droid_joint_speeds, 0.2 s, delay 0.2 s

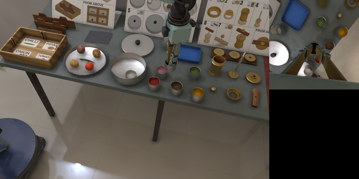R joints -26 73 50 0 57 0, 986 459 125, 1 0 -100, 43 -90 0, 30. Torso joints 262. Base. Camera 997 -366 955, -14 59 -80, 97 24 1

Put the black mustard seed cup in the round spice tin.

[-0.03, -0.32, 0.83, 0.03, -0.50, -0.01, 0.84, 0.000, 0.000, 0.000, 0.00]
